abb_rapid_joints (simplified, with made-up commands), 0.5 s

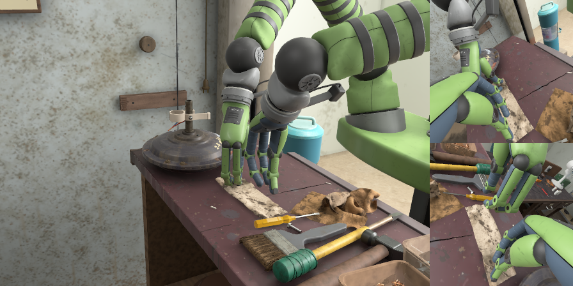R joints -26 46 -7 89 -4 27 -22, 667 28 17, -10 -11 -99, 71 69 -15, 10, tips 15 29 146, 23 54 144, 6 54 144. L joints 14 43 28 78 -8 62 -81, 677 160 65, 0 9 -100, 4 100 9, 21, tips 14 -23 146, 23 -59 144, 6 -59 144. Torso joints 391. Camera 1099 760 430, -43 -82 -37, -89 45 2
T_ROB_R: MoveAbsJ [-26.5,45.6,-7.2,88.9,-4.3,26.7,-21.9], v10, fine, tool0;
T_ROB_R: g_MoveTo 10.3;
T_ROB_R: Set_thumb [14.7,28.6,146.5];
T_ROB_R: Set_index [22.9,54.2,144.1];
T_ROB_R: Set_middle [6.5,53.6,143.9];
T_ROB_L: MoveAbsJ [13.7,43.4,27.9,78.0,-7.7,61.8,-81.1], v10, fine, tool0;
T_ROB_L: g_MoveTo 20.6;
T_ROB_L: Set_thumb [14.5,-23.4,146.5];
T_ROB_L: Set_index [23.4,-58.9,143.6];
T_ROB_L: Set_middle [6.0,-59.0,143.5];
Set_torso [391.3];

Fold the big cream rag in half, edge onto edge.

T_ROB_R: MoveAbsJ [-26.6,45.2,-7.2,88.5,-4.3,27.5,-21.9], v10, fine, tool0;
T_ROB_R: g_MoveTo 0.5;
T_ROB_R: Set_thumb [14.7,34.0,145.5];
T_ROB_R: Set_index [22.9,44.1,144.0];
T_ROB_R: Set_middle [6.5,43.0,143.9];
T_ROB_L: g_MoveTo 20.8;
T_ROB_L: Set_thumb [14.5,-22.8,146.4];
T_ROB_L: Set_index [23.4,-58.6,143.9];
T_ROB_L: Set_middle [6.0,-59.1,143.5];
